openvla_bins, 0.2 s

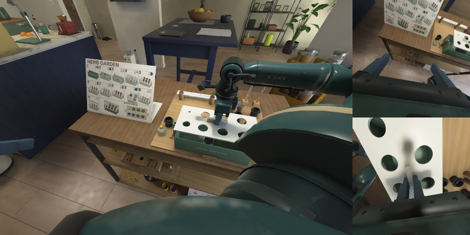R 165 13 529, 1 73 69, 27 -66 70, 12. L -352 45 262, 13 3 99, 99 11 -13, 110. Base. Head -35 44. Camera 532, 0 -72 -69

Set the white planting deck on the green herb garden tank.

129 132 131 128 128 128 0 128 128 128 128 128 128 255 128 128 128 128 128
